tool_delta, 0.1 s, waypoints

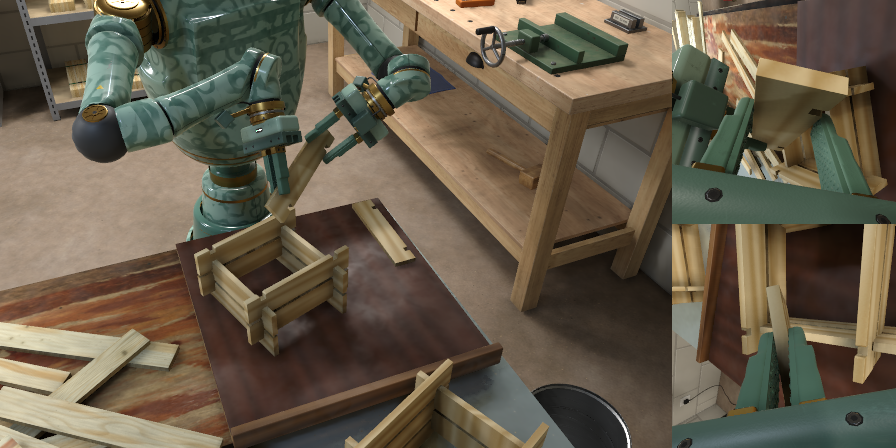R -99 637 924, 18 80 -57, -71 51 49, 9. L -29 611 1025, -79 56 -24, 58 81 -2, 45. Base. Camera 856, 0 61 79, 100 0 0

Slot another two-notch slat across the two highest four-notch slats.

R500500501499500500491 L500499500500500501516 B500500500
